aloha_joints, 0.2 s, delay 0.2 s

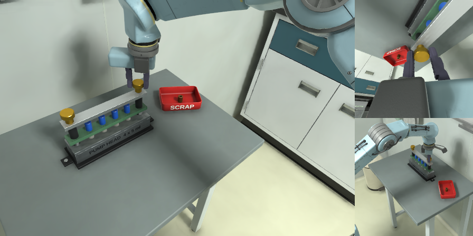R joints 8 56 25 62 -45 78 -144, 716 41 152, 0 0 -100, 66 75 0, 28. Torso joints 530. Camera 297 335 527, 50 -52 -69, -65 -75 8
[0.140, 0.973, 0.444, 1.090, -0.787, 1.369, -2.515, 0.39, 0.530]

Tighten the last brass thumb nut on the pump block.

[0.065, 0.944, 0.304, 1.110, -0.644, 1.328, -1.798, 0.26, 0.530]
